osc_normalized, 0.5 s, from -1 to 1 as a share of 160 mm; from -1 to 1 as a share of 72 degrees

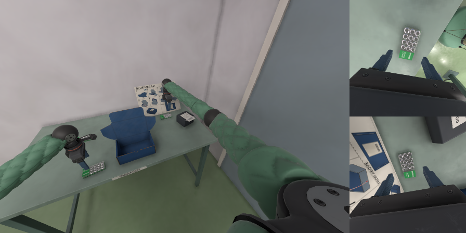R 1038 -327 974, 0 -1 -100, -100 -2 0, 78. L 684 278 943, 0 0 -100, -99 -16 0, 78. Base. Camera 147 -32 1527, 75 -31 -58, -38 -93 0

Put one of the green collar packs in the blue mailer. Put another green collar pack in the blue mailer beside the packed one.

[0.030, 0.102, -0.575, 0.005, 0.001, 0.011, -0.34, -0.002, -0.057, -0.409, -0.001, 0.001, 0.000, -0.35, -0.002, -0.002, 0.000]
